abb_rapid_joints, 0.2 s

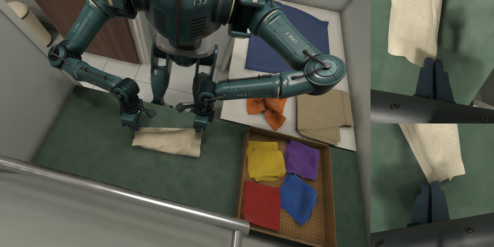R joints 55 37 -70 117 49 -94 -19, 430 -123 847, 27 1 -96, 96 -2 27, 2. L joints 97 39 -117 125 65 -68 1, 393 133 858, 26 0 -97, -97 2 -26, 2. Torso joints 373. Base. Camera 637 89 1530, -36 -2 -93, -17 99 5
T_ROB_R: MoveAbsJ [54.9,37.4,-69.7,116.8,49.2,-94.0,-18.6], vmax, fine, tool0;
T_ROB_R: g_MoveTo 2.3;
T_ROB_L: MoveAbsJ [97.2,38.7,-116.8,125.0,65.3,-68.5,1.1], vmax, fine, tool0;
T_ROB_L: g_MoveTo 2.0;
Set_torso [373.5];
Set_base [0.0,0.0,0.0];

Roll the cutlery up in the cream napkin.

T_ROB_R: MoveAbsJ [53.6,37.9,-71.0,117.9,46.1,-92.8,-17.9], vmax, fine, tool0;
T_ROB_R: g_MoveTo 5.4;
T_ROB_L: MoveAbsJ [95.4,38.7,-118.0,126.3,60.5,-68.6,4.6], vmax, fine, tool0;
T_ROB_L: g_MoveTo 0.0;
Set_base [0.0,-0.1,0.0];
